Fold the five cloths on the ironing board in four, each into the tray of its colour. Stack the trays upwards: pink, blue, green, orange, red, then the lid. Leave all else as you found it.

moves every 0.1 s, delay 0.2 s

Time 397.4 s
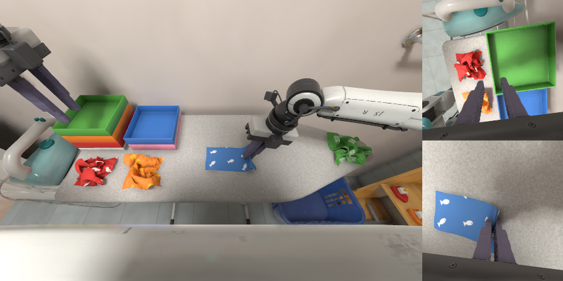C555 R537619311478598500598522501006e621545279 L408574318500600500500500600035e372527256 E500555

hold
hold
L516500499500500498500
L532501498500500495497
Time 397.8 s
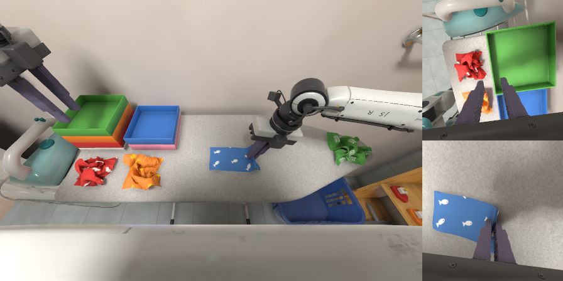C555 R539619311479598500598521501006e621545279 L408574318500600500500500600035e372527256 E500555

L540502498500500494500e505495509
L542503497500500493500
L544504496500500493500
L546505497500500493495
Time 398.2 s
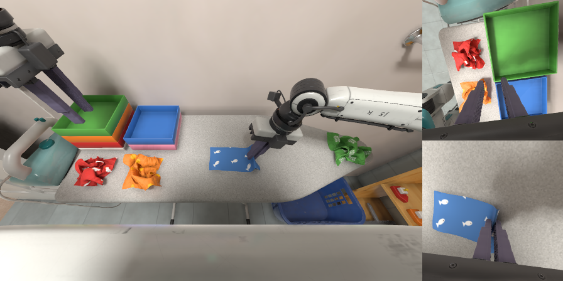C555 R539620311479598500598521501006e621545279 L424575317507600500500500600034e374526260 E500555

L548506497500500492500
L549507497500500492500
L550509497500500493500e512495517
L551511497500500494495e515495520
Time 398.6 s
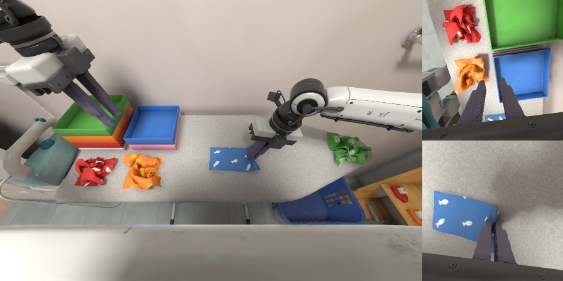C555 R539620311479598500598521500006e621545279 L442578316516599500499500600029e378526267 E500555

L550513497500500495500
L549516497500500494497
L547518497501500494500
L545519496501500494500
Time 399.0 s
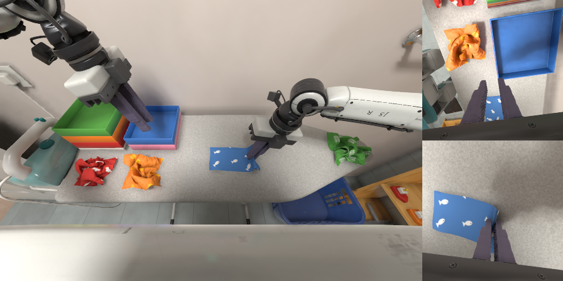C555 R539620311479598500598521501006e621545279 L467584315525597500499501600021e385525277 E500555

L542520496500500495500
L538522497500500496497e519506518
L534525497500500496500e518508516
L531527496500500496500e515513514
